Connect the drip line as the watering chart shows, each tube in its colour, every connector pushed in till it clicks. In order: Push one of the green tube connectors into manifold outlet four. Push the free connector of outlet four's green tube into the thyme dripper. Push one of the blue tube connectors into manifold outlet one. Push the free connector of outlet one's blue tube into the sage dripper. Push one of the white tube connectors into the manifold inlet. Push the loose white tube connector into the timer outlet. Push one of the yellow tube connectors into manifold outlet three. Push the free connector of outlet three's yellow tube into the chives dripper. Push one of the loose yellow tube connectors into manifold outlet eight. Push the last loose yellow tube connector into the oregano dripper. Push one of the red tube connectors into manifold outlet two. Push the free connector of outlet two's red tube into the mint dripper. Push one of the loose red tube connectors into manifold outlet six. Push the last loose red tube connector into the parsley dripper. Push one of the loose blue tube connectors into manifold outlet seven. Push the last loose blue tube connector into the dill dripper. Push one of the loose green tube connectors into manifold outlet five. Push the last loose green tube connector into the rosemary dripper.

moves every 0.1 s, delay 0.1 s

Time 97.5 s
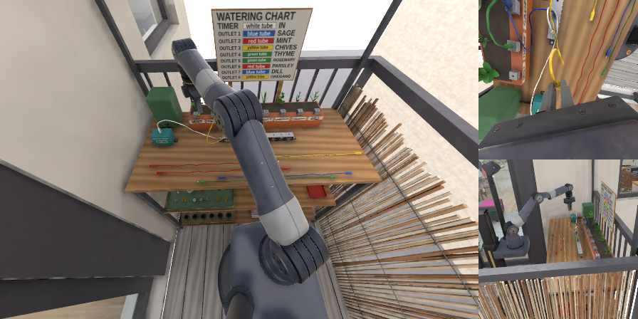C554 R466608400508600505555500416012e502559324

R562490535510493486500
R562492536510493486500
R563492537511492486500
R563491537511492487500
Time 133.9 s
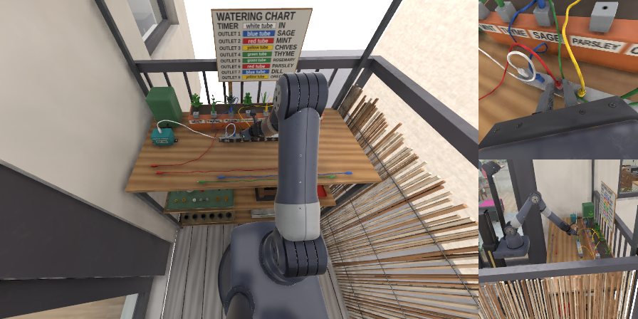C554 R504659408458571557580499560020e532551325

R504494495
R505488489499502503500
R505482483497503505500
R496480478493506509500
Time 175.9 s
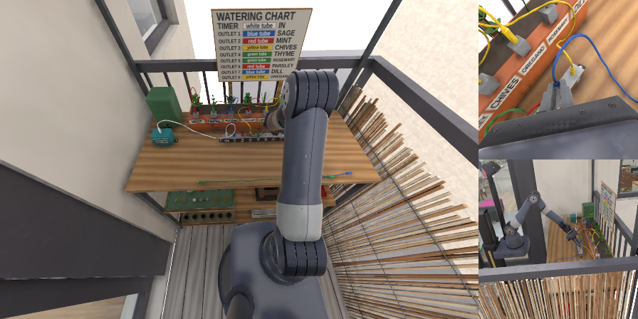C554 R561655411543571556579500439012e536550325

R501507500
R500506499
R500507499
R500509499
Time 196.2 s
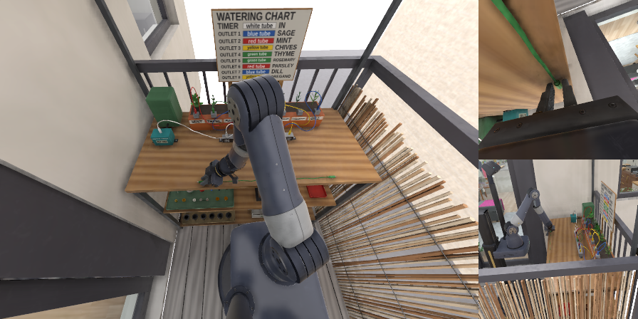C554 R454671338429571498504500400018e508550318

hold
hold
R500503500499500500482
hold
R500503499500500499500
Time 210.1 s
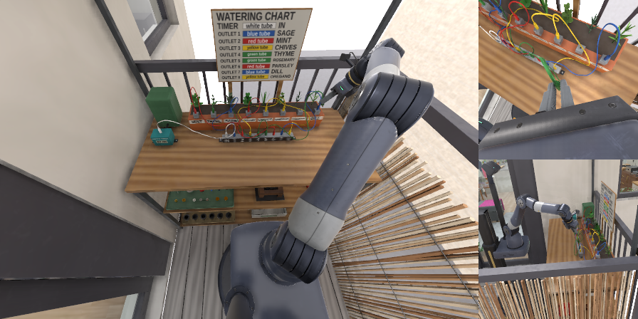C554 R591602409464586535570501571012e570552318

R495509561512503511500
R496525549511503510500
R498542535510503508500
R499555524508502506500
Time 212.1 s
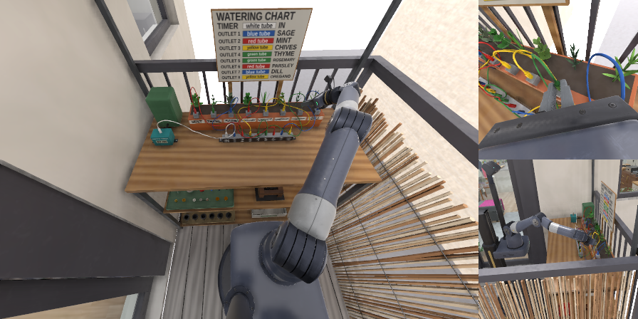C554 R588633440448564557574500567012e578580334

R498505498
R497508497
R498508498
R500507499
R501505502
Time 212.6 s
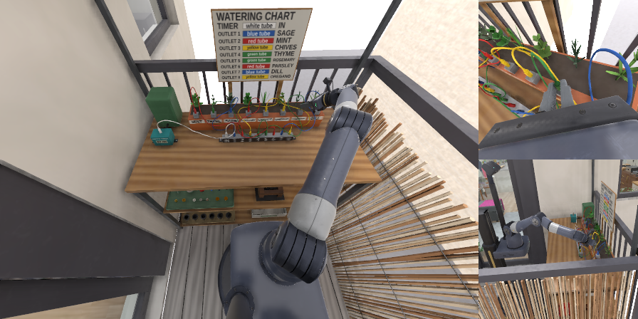C554 R587636439448564557574500567012e578580334

R503502505
R504501507
R504501506
R501500501
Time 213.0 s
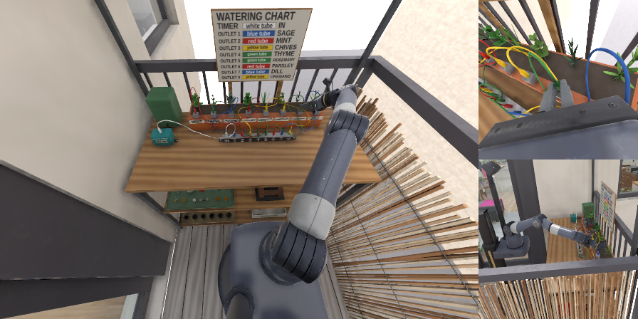C554 R589637442448564557574500567012e579585336

R498499496
R496499493
R496500493
R498500496
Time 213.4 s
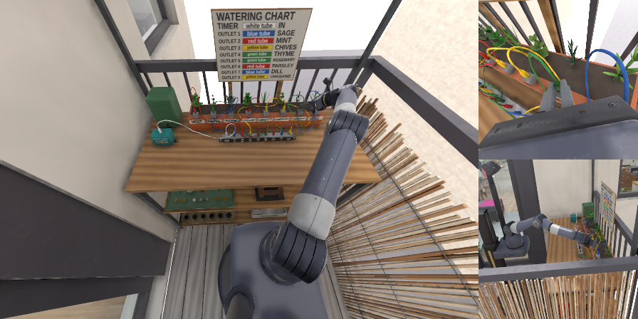C554 R588636440448564557574500567012e578581334

R499500498
hold
hold
hold
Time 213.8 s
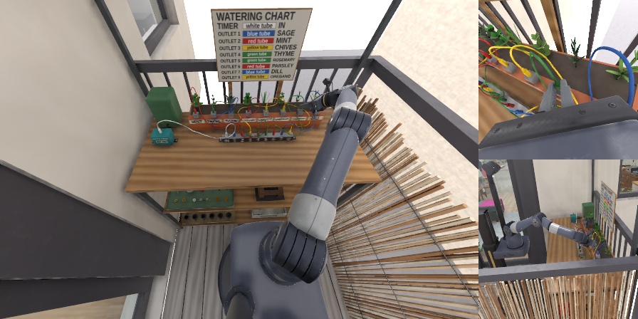C554 R587636439448564557574500567012e578580334

hold
R501501500
R501502500
R500503500
R500505500
R500507499
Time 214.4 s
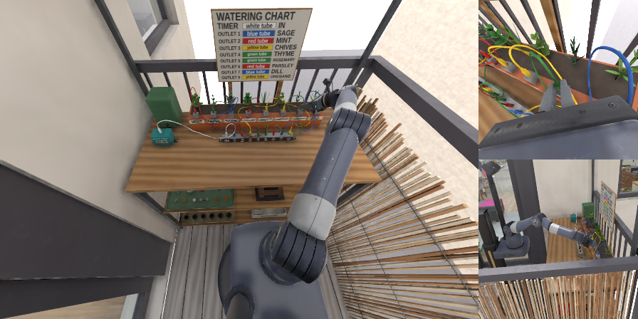C554 R588637440448564557574500567012e578581334

R500509499
R500510499
R500512499
R500513499
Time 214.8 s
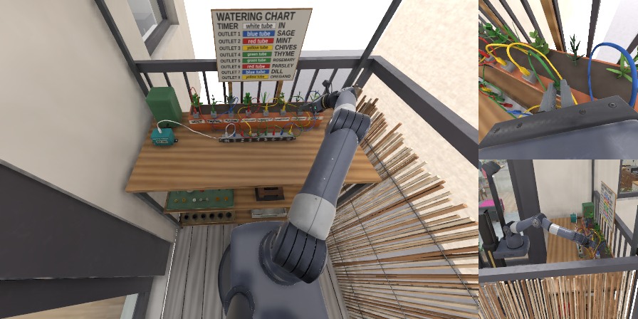C554 R588638440448563557574500567012e579582335

hold
hold
R500504499
R500500499
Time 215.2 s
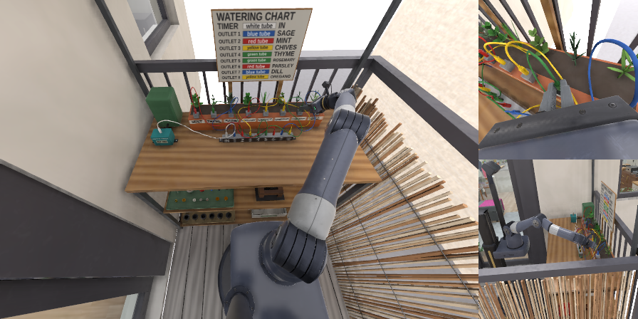C554 R588639440448563558574500567012e579582335

R500499499
hold
hold
R501499498500500500514
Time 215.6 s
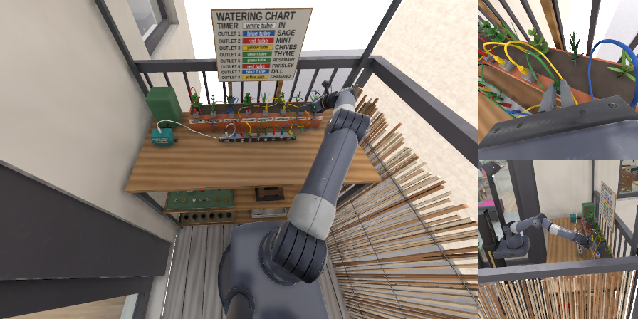C554 R588639440448564557574500567012e578582335

R501499498500500500508
hold
hold
R501499498500500500530
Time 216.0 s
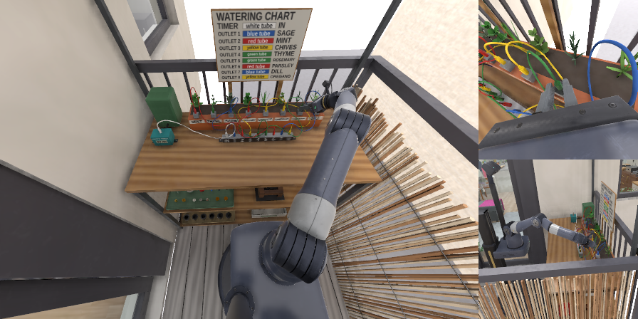C554 R588639439448564557574500567020e579581334

R504494495
R509487489
R514479481
R516474474
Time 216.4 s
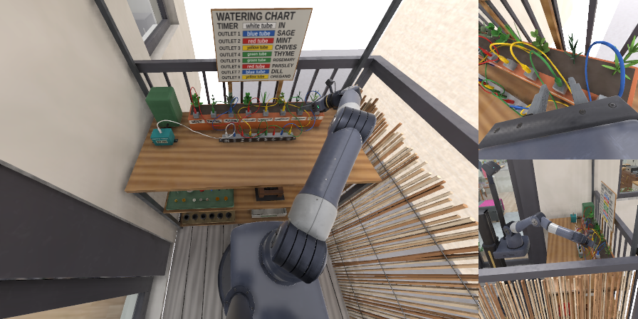C554 R592633435448564557574500567050e580576331

R516472467
R514474464
R513475464
R510480469
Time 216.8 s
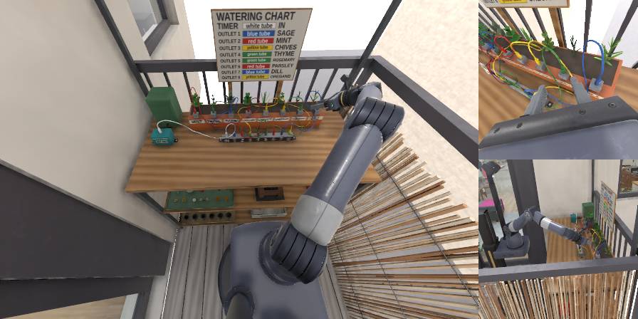C554 R599620418449564557574500567050e581562321

R506487478
R504494488
hold
R500500499
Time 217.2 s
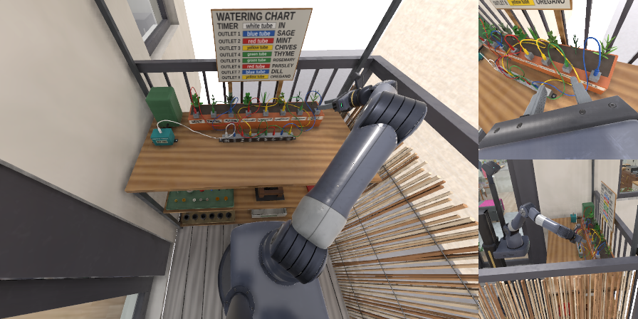C554 R600618414449564557574500567050e581558317

hold
hold
hold
hold
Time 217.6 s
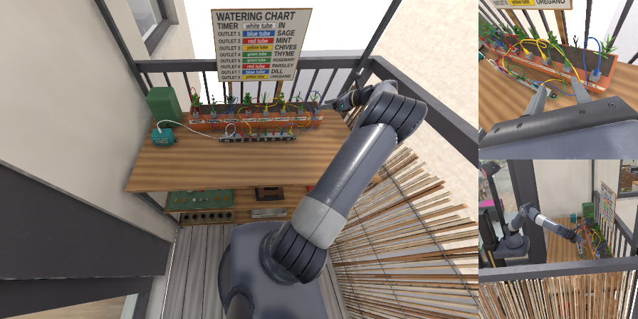C554 R600617414448564557574500567050e581558317

hold
hold
hold
hold
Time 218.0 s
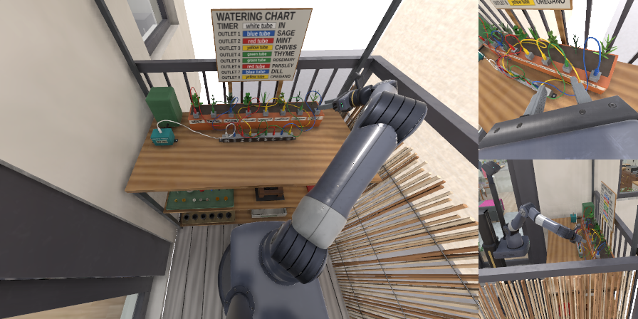C554 R600617414448564557574500567050e581558317

done
